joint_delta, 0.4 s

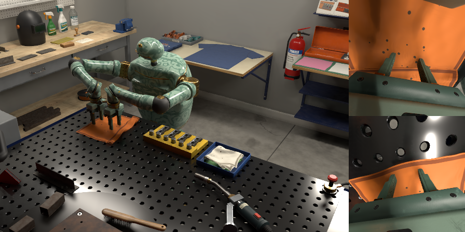R joints 125 41 -106 116 -109 97 -47, 486 -162 14, 0 -1 -100, -100 0 0, 54. L joints 110 8 -87 95 130 -113 34, 479 -31 18, 0 0 -100, -100 1 0, 54. Torso joints 169. Base. Camera 1786 1235 1026, -74 -49 -47, -56 83 1

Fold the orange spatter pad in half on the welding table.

R497499499499498498501500 L499518499517499501499500 B500500500
